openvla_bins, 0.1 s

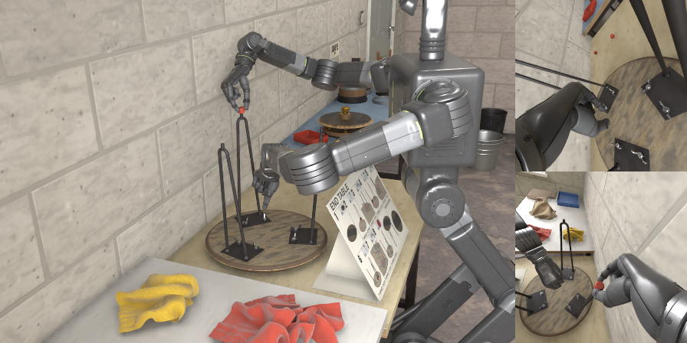R -51 -205 1654, 25 97 6, -82 24 -52, 6, tips 16 33 125, 16 63 125, 7 45 63, -10 43 56, -22 42 50. L 24 95 1590, -23 89 38, -7 38 -92, 7, tips 15 -31 124, 15 -62 125, 6 -43 75, -10 -40 66, -21 -39 59. Base. Camera 818, -4 -93 -37

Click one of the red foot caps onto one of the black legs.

128 130 129 128 128 128 0 128 128 128 128 128 128 128 128 128 128 128 128 128 128 128 128 128 128 128 128 128 20 128 128 128 128 128 128 128 128 128 128 128 128 128 128 128 128 128 128
